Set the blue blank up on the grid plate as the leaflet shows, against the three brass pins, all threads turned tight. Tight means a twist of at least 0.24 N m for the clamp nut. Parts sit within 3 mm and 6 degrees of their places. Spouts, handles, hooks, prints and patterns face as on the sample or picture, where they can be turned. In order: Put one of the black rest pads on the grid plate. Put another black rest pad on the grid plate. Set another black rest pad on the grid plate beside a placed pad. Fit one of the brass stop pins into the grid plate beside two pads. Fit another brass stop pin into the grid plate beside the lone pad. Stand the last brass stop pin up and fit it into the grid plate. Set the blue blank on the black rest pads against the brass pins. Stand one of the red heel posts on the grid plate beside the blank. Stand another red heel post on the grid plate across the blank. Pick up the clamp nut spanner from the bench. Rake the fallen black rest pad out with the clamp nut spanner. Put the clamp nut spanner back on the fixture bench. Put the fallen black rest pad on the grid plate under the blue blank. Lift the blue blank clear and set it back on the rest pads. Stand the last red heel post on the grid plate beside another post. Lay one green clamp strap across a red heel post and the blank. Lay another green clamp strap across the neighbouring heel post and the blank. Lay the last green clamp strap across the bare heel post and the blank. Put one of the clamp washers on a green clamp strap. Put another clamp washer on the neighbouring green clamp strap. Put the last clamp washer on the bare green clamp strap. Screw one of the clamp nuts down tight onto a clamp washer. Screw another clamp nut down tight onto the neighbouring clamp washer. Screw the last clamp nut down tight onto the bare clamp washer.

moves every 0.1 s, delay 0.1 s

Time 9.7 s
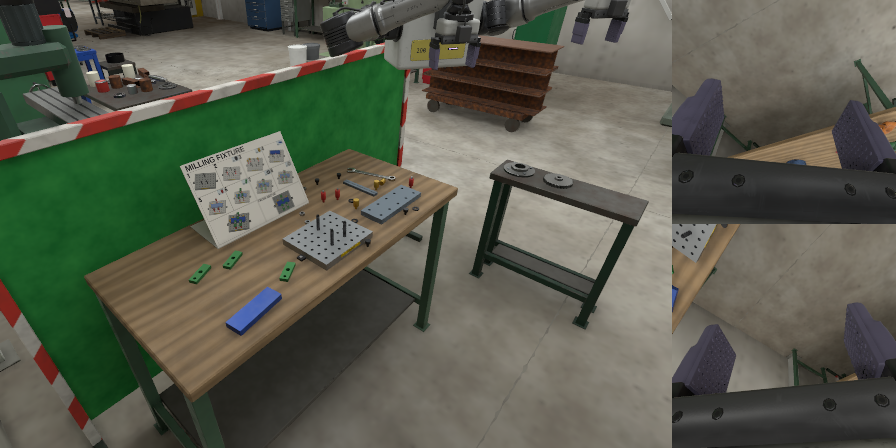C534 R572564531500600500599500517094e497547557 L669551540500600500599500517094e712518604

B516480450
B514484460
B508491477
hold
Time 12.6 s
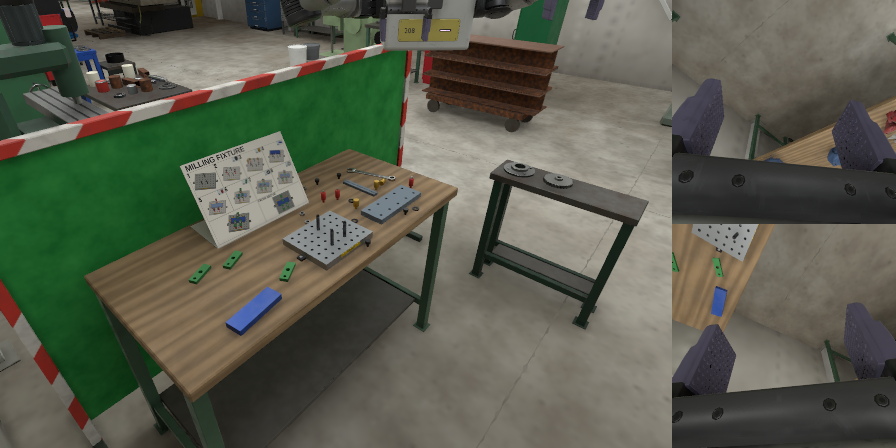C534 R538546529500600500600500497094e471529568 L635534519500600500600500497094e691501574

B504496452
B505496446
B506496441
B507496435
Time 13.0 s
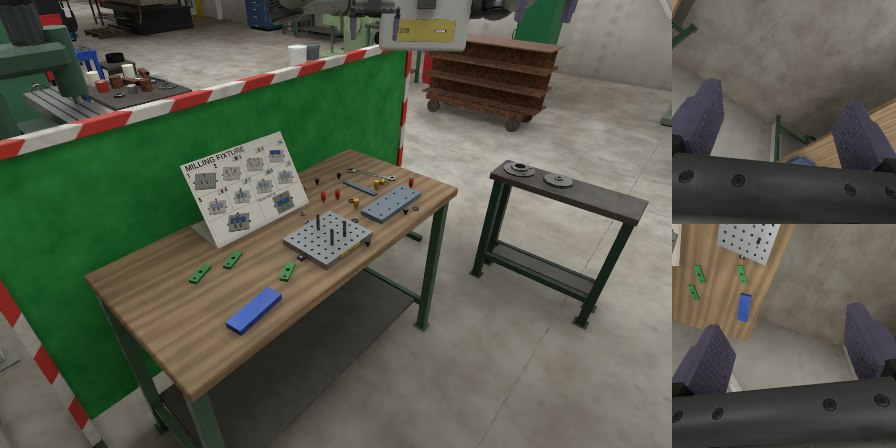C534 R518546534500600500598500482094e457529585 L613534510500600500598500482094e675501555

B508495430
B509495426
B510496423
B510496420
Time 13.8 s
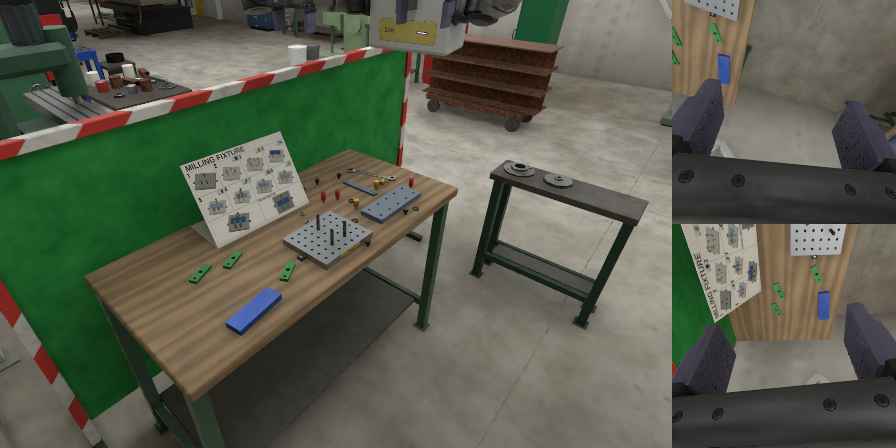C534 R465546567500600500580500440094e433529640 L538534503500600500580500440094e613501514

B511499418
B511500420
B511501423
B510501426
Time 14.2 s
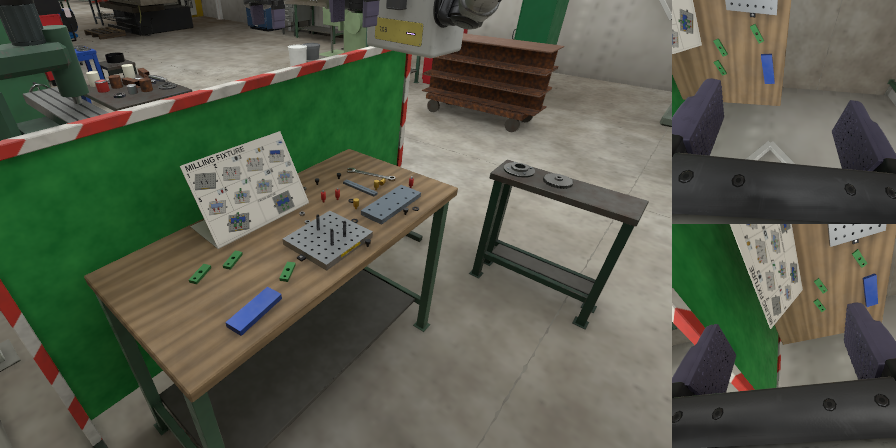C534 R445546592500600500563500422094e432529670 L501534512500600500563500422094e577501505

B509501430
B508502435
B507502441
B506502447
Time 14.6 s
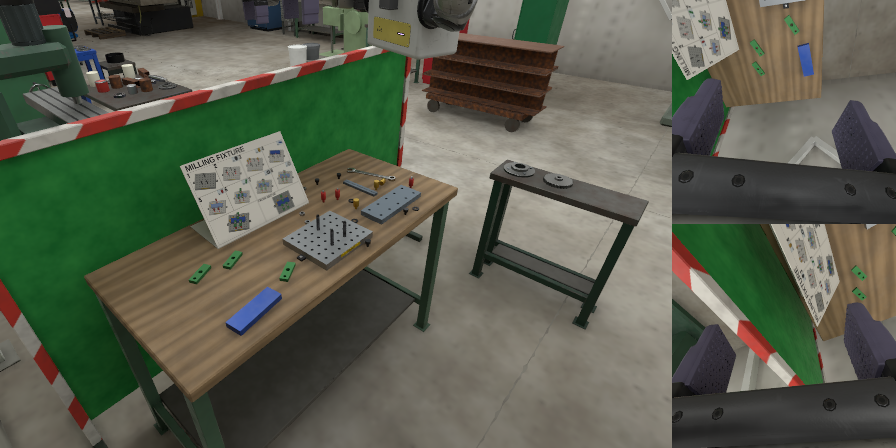C534 R435546615500600500545500411094e437529694 L472534526500600500546500411094e546501503

B505502453
B504502460
B504502467
B503502474
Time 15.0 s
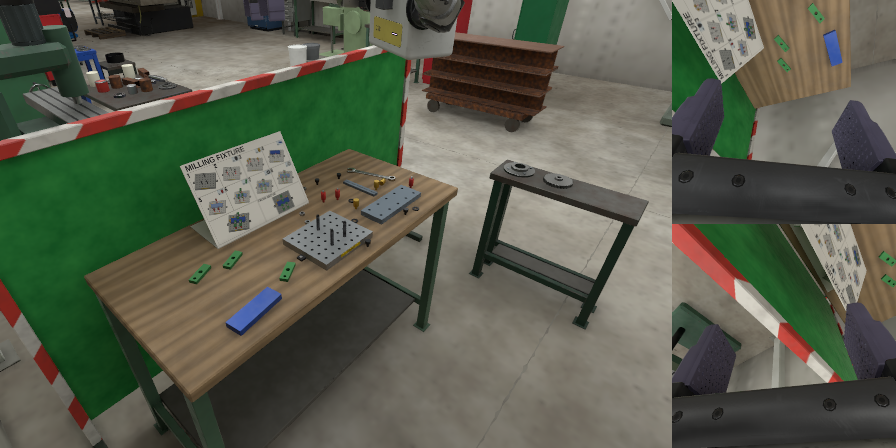C534 R431546632500600500533500406094e444529708 L456534538500600500533500406094e528501505

B502501482
B501500490
hold
hold
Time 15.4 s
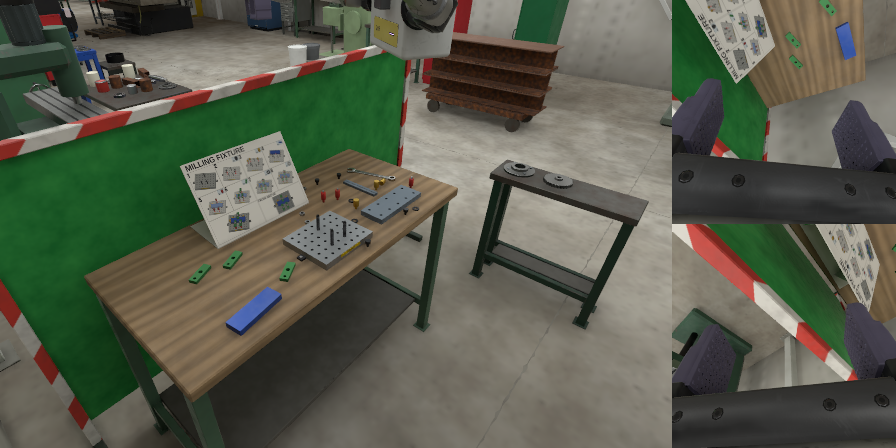C534 R430546638500600500528500404094e446529712 L451534543500600500529500404094e523501506

hold
hold
L500495500
L501492502500500500460
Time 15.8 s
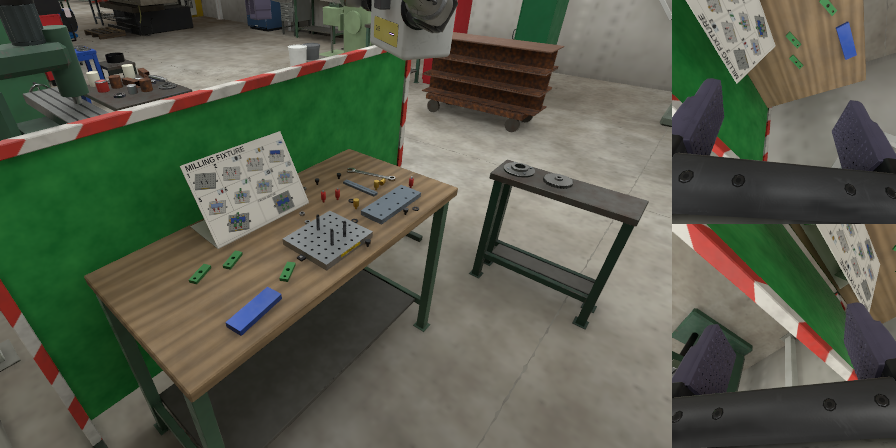C534 R430546637500600500528500404094e446529712 L451534542500600500529500404094e523501506

L502498506500500500460
L503509511500500500460
L504524517
L506536522500500500460
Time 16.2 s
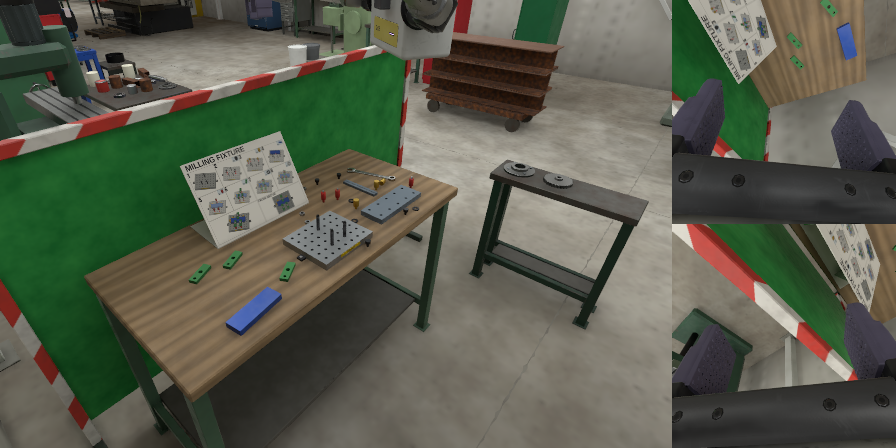C534 R430546637500600500528500404094e446529712 L452535546500600500529500404084e522502506

L507544525500500500460e493513499
L507546527500500500465e491513501
L508547527e489515502
L508548527e487517503
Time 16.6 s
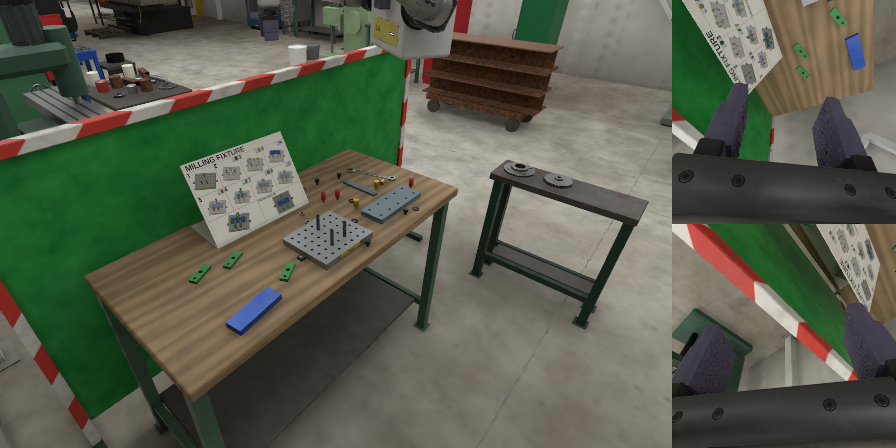C534 R430546637500600500528500404094e446529712 L455554557500600499529500404048e518508506

L508547527e485516506
L507547528
L507547527
L508547527
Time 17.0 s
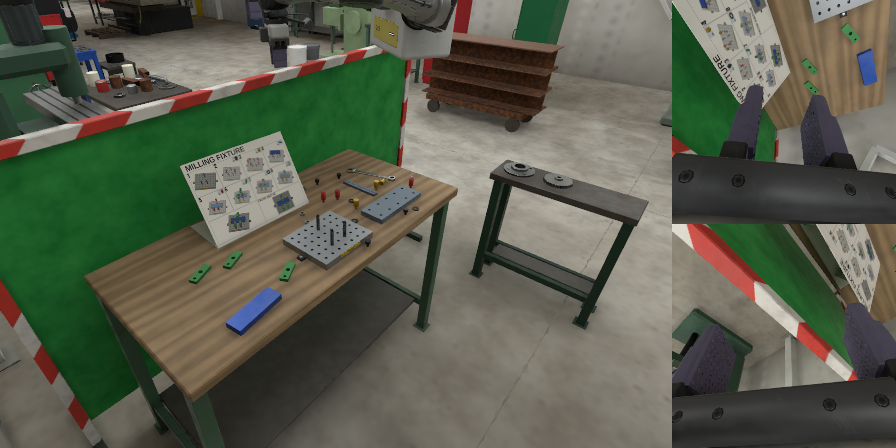C534 R430546637500600500528500404094e446529712 L458575569500600499529500404035e511516509

L508547528501499500500
L507547528e480521515
L507547527500500500500
L508547527
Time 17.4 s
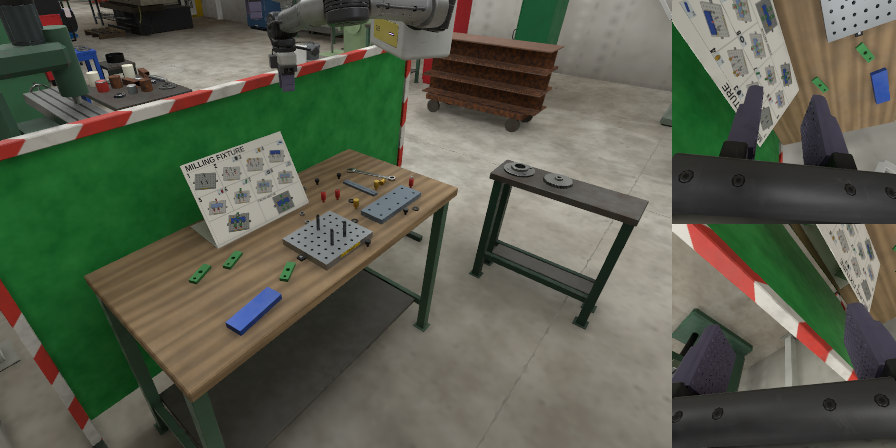C534 R430546637500600500528500404094e446529712 L461595581500600500530500404035e502526516

L508547528
L508547527
L507547527e483531524
L507548527e484530526
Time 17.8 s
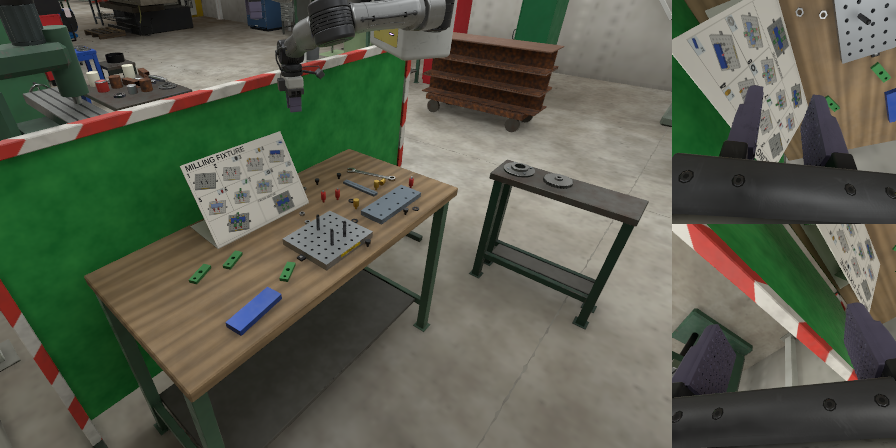C534 R430546637500600500528500404094e446529712 L465616593500600500529500404035e494539525

L507547528
L508547527
L508547527
L508547527500499500500e494535529
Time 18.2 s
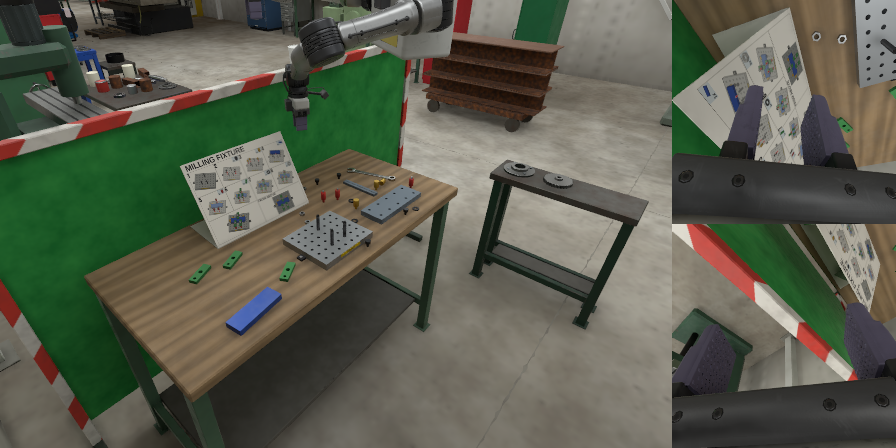C534 R430546637500600500528500404094e446529712 L468637605500600500529500404035e489555537

L507547528e496534530
L507547528e498535533
L508547527e502535531
L508547527e505535532
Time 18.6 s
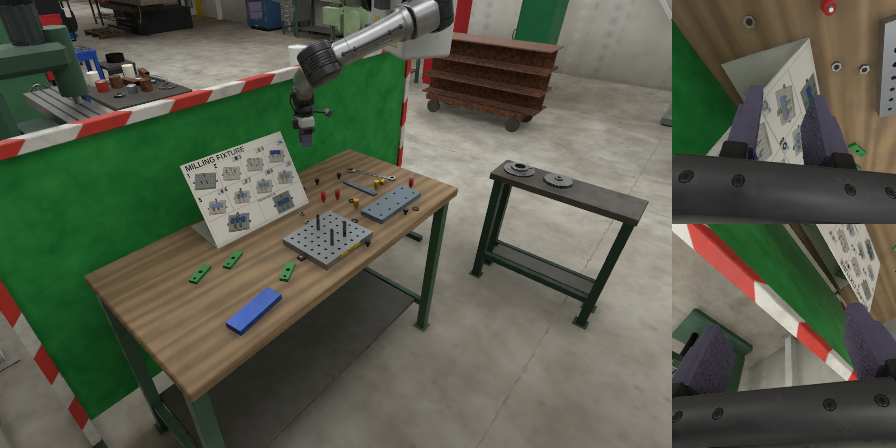C534 R430546637500600500528500404094e446529712 L471658617501600500530499405035e488570551

L508547527e507535534
L507547528e510535536
L507547527e514534537
L508546527e517533539
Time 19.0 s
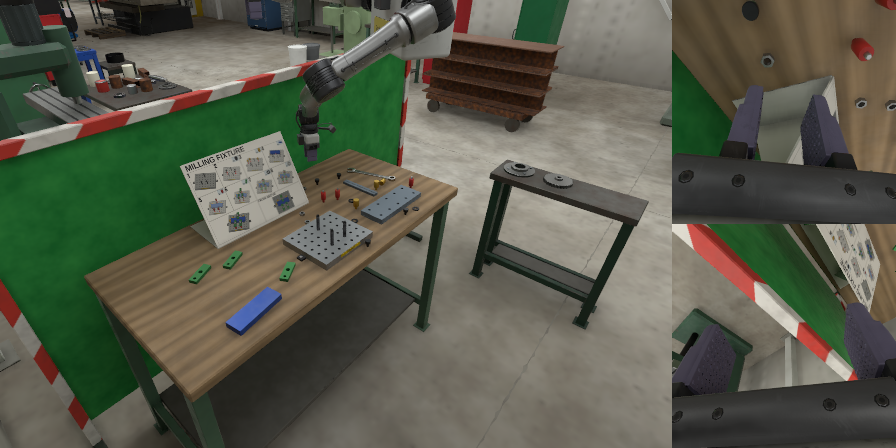C534 R430546637500600500528500404094e446529712 L474679629501600500530499405035e493586568

L507542525e522534535
L506538521e525533530
L504528512
L501518505
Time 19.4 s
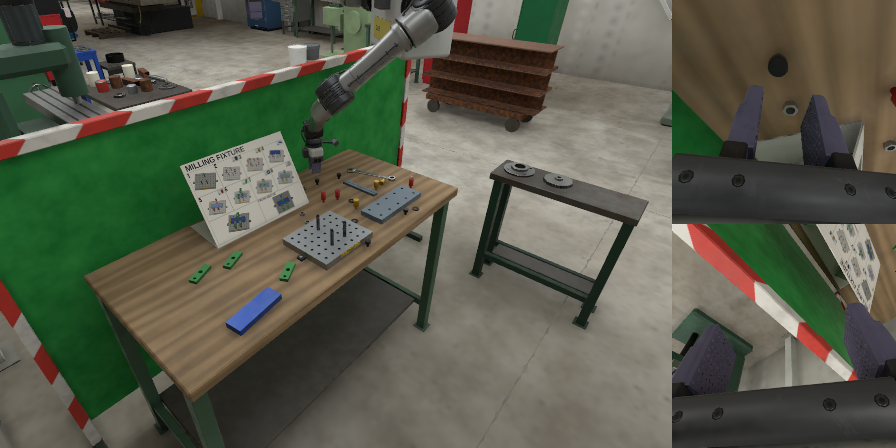C534 R430546638500600500528500404094e446529712 L478696639501600500530499405035e502599581

L499508501
hold
L500500500
hold
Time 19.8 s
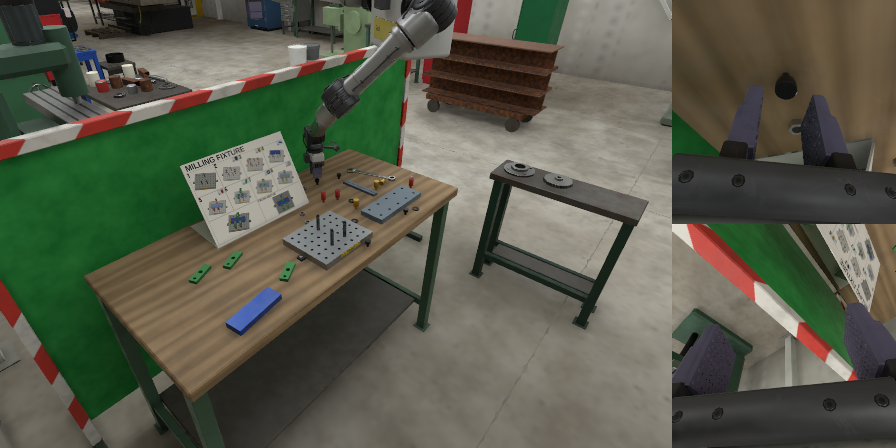C534 R430546637500600500528500404094e446529712 L478700639500600500530500405035e503600583

hold
L501503500
L501507500e508507502
L503511501501499500500e513512504
L503514500
L502512500
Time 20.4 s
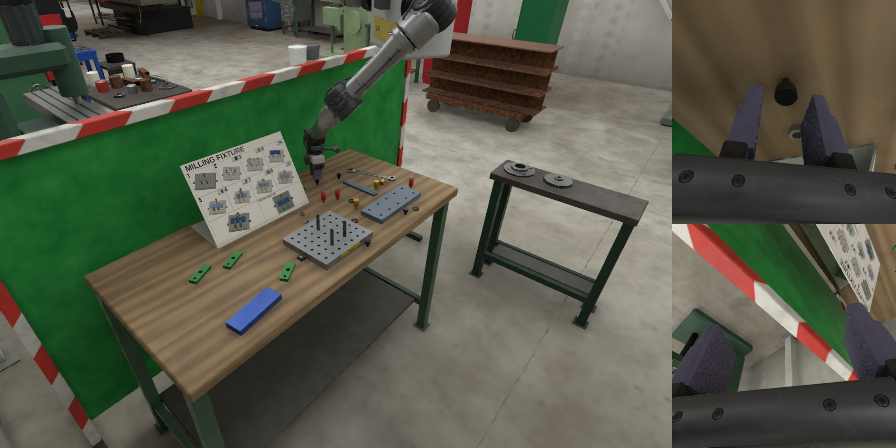C534 R430546637500600500528500404094e446529712 L478703639500600500531500405035e507604585

L501508501
L500504501
hold
hold
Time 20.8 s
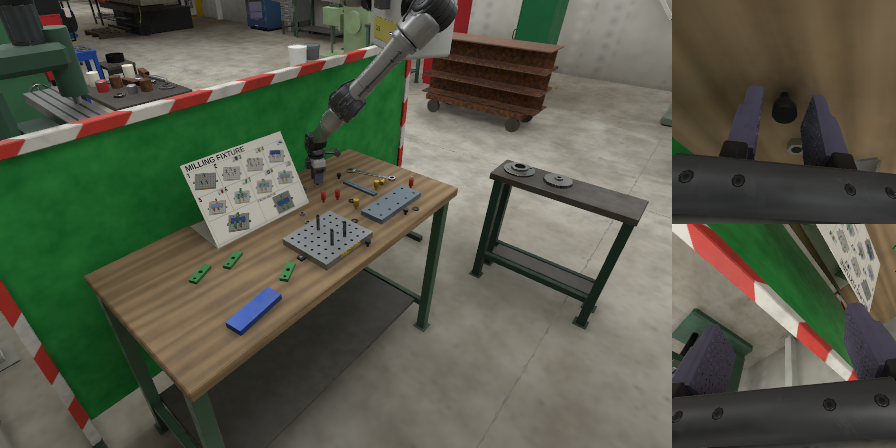C534 R430546637500600500528500404094e446529712 L479706639500600501531500405035e509605587

L500500499500500501465
hold
hold
hold
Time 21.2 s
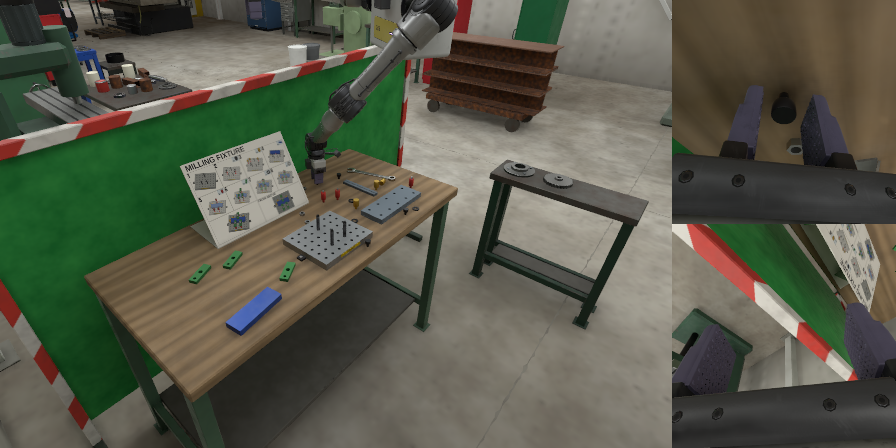C534 R430546637500600500528500404094e446529712 L479706639499600501531501405028e509605586

hold
hold
hold
hold
L500494500
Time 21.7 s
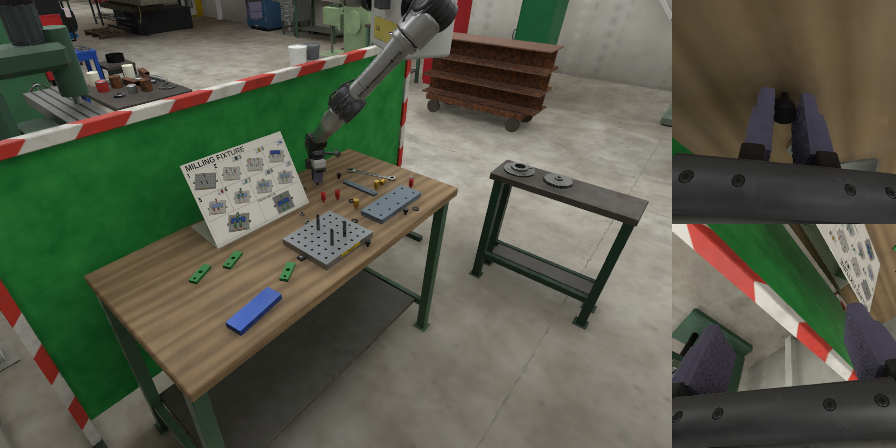C534 R430546637500600500528500404094e446529712 L479706639499600501531501405019e509605586

L500485500
L500472495
L502463489
L504464478e483480458
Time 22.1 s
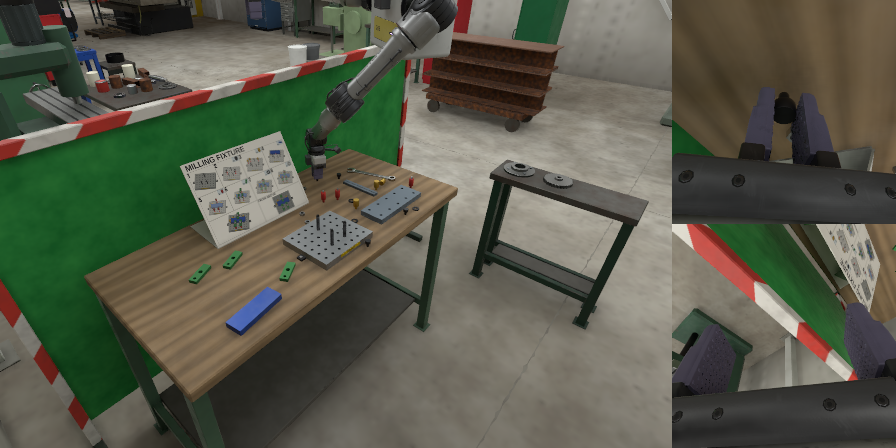C534 R430546638500600500528500404094e446529712 L479698638499600501531501405019e504600576

L507470468e487480455
L510483457e496485452
L512495449e505491452
L513503446e510493453
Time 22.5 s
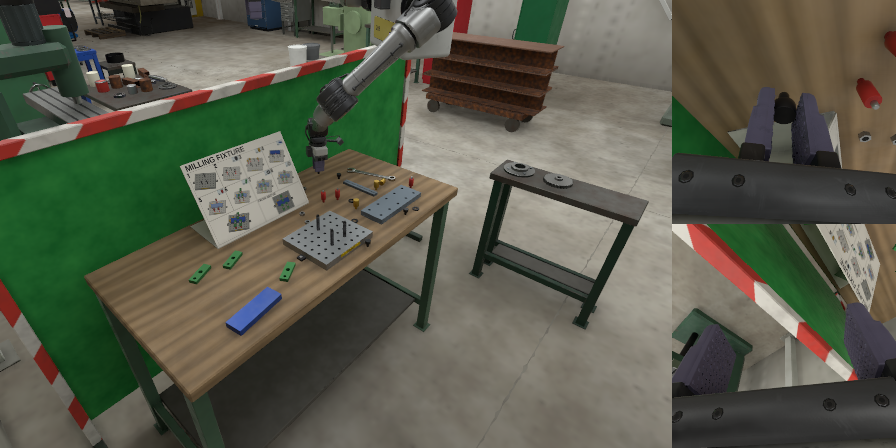C534 R430546637500600500528500404094e446529712 L482687623499600501531501405019e501594556

L512505446e512492456
L512505446e514492458
L513505446e516491460
L512506447e518491462
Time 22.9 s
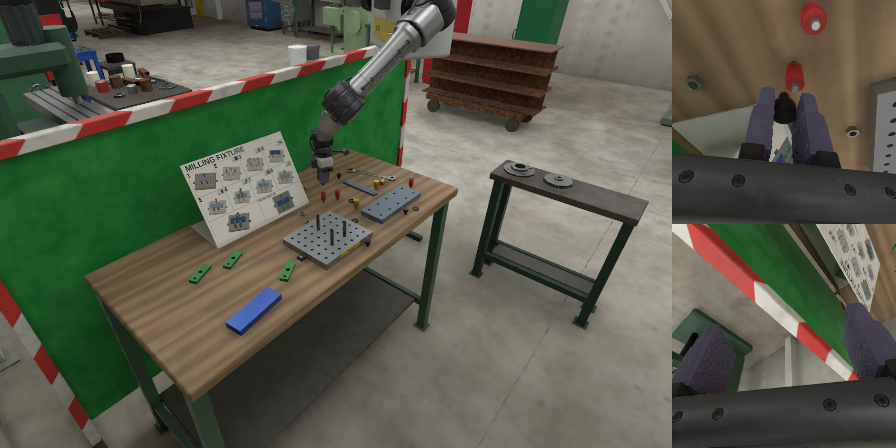C534 R430546637500600500528500404094e446529712 L488689599499600501531501405019e508590537

L512505447e519490464
L513505447e519489466
L512505446
L512505447e529494468
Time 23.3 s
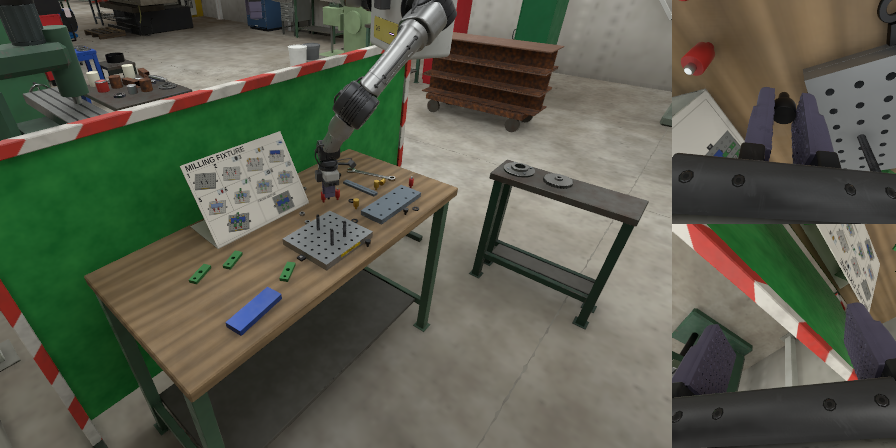C534 R430546637500600500528500404094e446529712 L493691576499600501531501405019e516585522

L512505448
L511506454
L507506463
L505507477
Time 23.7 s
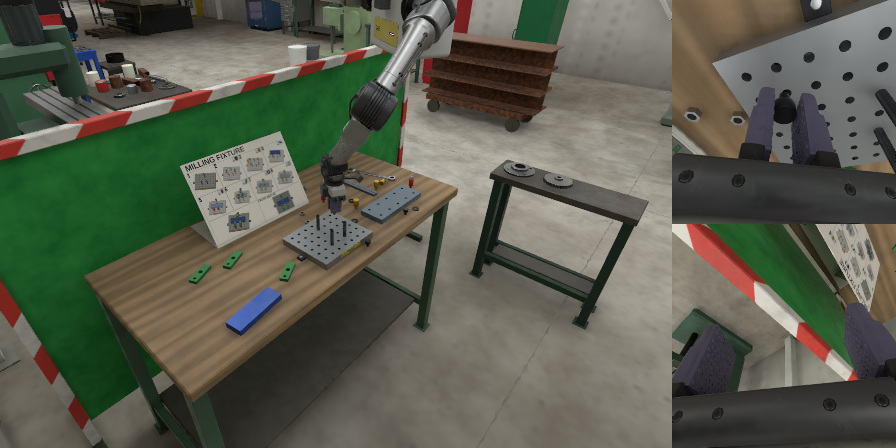C534 R430546637500600500528500404094e446529712 L498693555499600501531501405019e526583512

L503509490
hold
L500502500
hold
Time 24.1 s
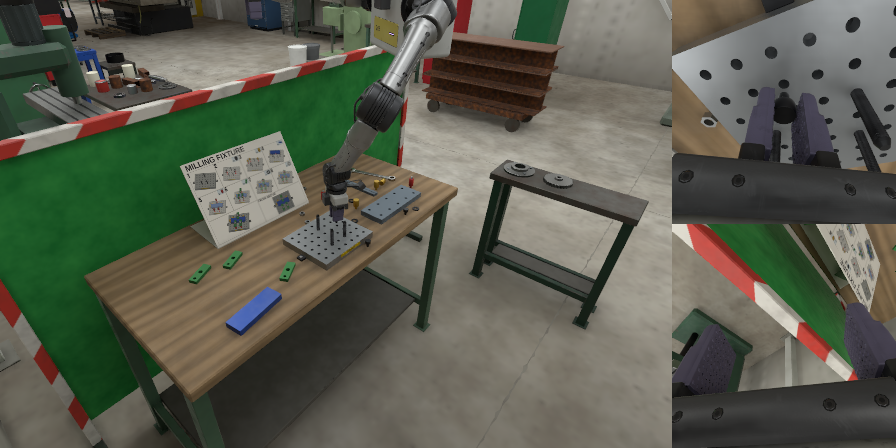C534 R430546638500600500528500404094e446529712 L499696551499600501531501405019e527584512

L500500500
hold
L500501501
L501503501
L501505501
L501505500
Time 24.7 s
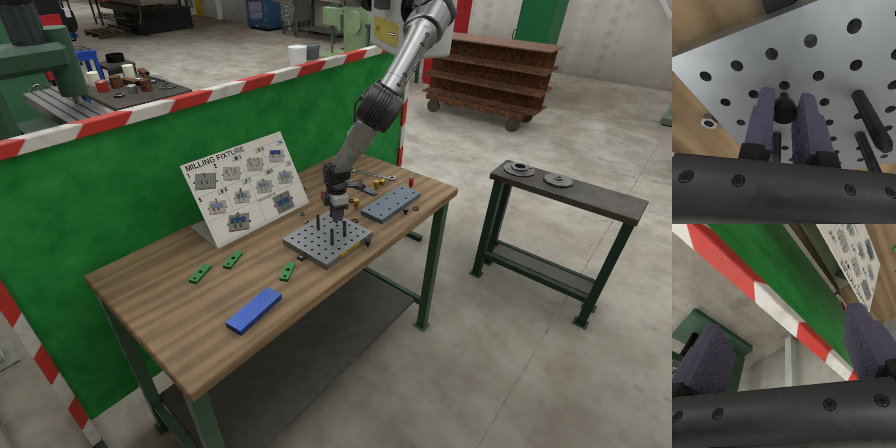C534 R430546637500600500528500404094e446529712 L499697551499600501531501405019e527585512

L500504500
L500504500
L500505500
L500505500
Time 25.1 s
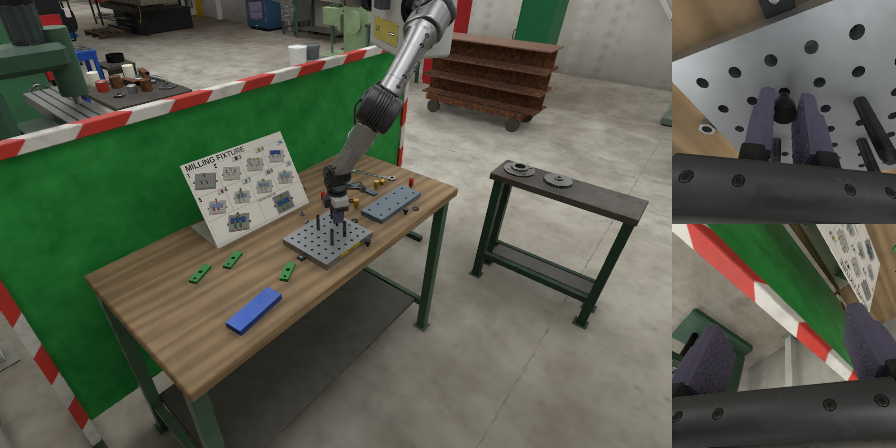C534 R430546637500600500528500404094e446529712 L499699551499600501531501405019e527586514

L500505500
L500505500
L500505500
L500504500
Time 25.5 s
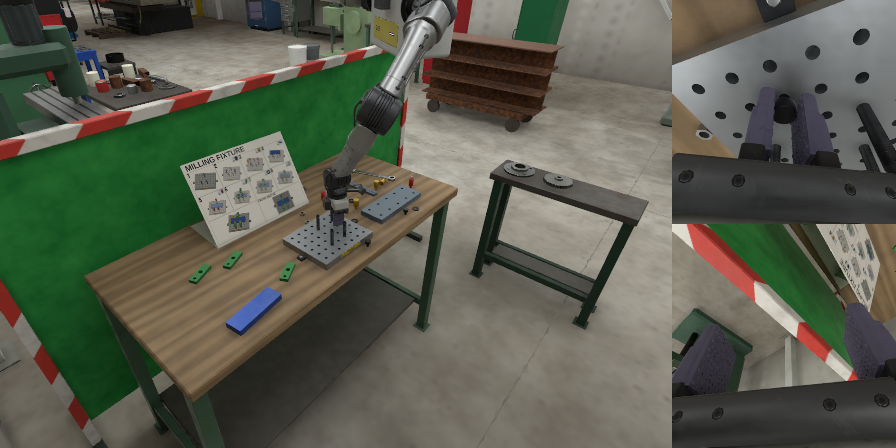C534 R430546637500600500528500404094e446529712 L500702551499600501531501405019e527588515

L500504500
L500504500500501500510e497501503
L500503500500501500508e497500503
L499502500e499500501
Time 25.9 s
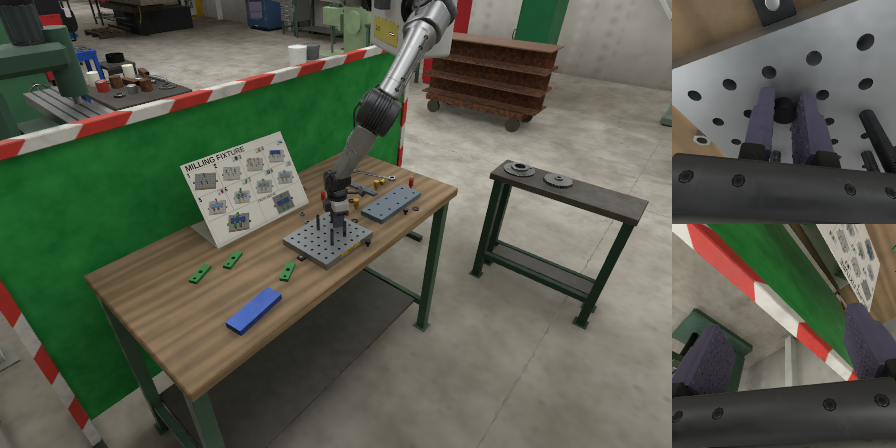C534 R430546637500600500528500404094e446529712 L500703551499600501530501405019e526588516

Le501500500
hold
hold
hold
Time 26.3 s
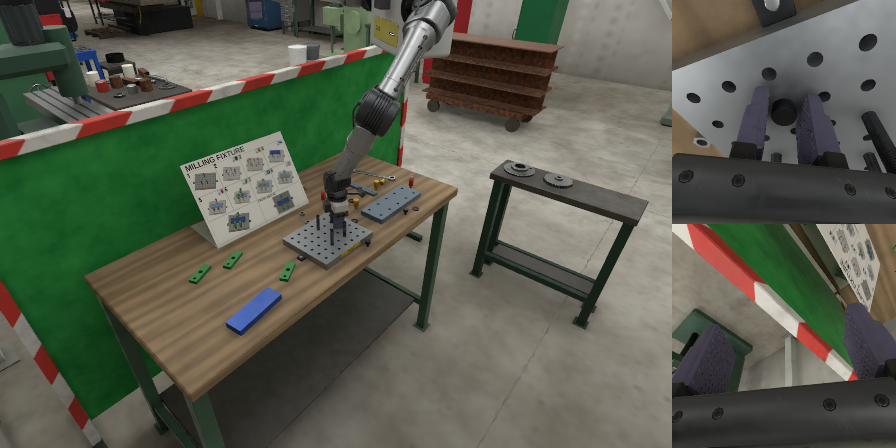C534 R430546637500600500528500404094e446529712 L499704551499600501530501405027e527589516

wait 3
L501493500
L505487499
L516484497
L530484496e519489480
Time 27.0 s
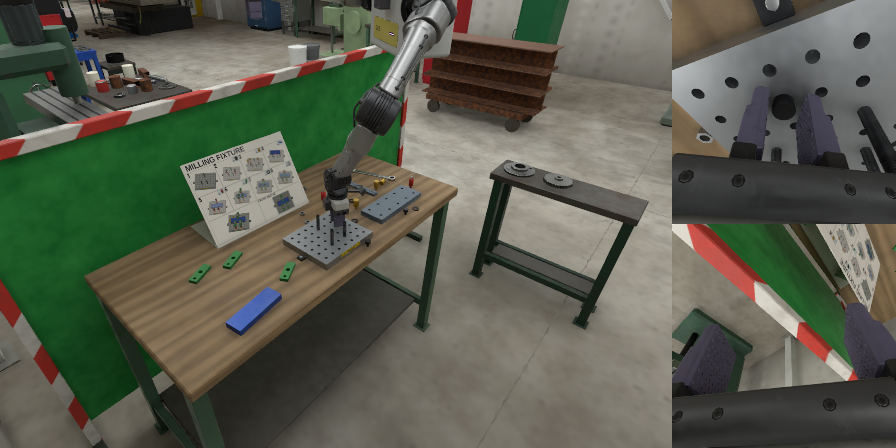C534 R430546637500600500528500404094e446529712 L501700551499600500530501405027e529586512

L540486496e525490479
L541489495e528493481
L532493497e523496487
L520496498e514497492
